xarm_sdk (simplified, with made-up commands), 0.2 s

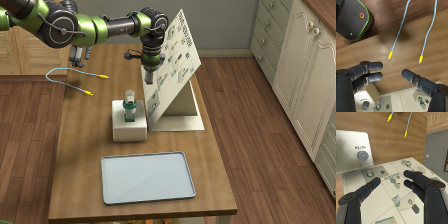R 713 -104 196, 29 52 -80, 40 69 60, 49, tips 0 -34 145, 12 33 146, -12 33 146. L 600 149 136, 2 -3 -100, 82 58 0, 36, tips 0 27 129, 12 -26 130, -12 -25 130. Base. Camera -55 -1148 980, 52 62 -59, 79 -61 6
right.set_servo_cartesian([713.4, -103.8, 196.4, 143.1, -0.4, 150.3])
right.set_gripper_position(332)
right.move_thumb(0.0, -33.5, 145.3)
right.move_index(11.5, 32.9, 146.2)
right.move_middle(-11.5, 32.9, 146.4)
left.set_servo_cartesian([600.0, 149.4, 136.2, 179.8, 2.1, 125.1])
left.set_gripper_position(239)
left.move_thumb(0.0, 27.1, 129.4)
left.move_index(11.5, -25.6, 130.3)
left.move_middle(-11.5, -25.5, 130.3)
base.move(0.0, 0.0, 0.0)

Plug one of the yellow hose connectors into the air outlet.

right.set_servo_cartesian([713.5, -103.9, 196.3, 143.1, -0.4, 150.3])
right.set_gripper_position(334)
right.move_thumb(0.0, -33.4, 144.9)
right.move_index(11.5, 33.5, 146.1)
right.move_middle(-11.5, 33.5, 146.3)
left.set_servo_cartesian([599.4, 152.4, 135.5, 179.7, 0.3, 111.1])
left.set_gripper_position(238)
left.move_thumb(0.0, 26.7, 129.5)
left.move_index(11.5, -25.8, 130.4)
left.move_middle(-11.5, -25.8, 130.4)
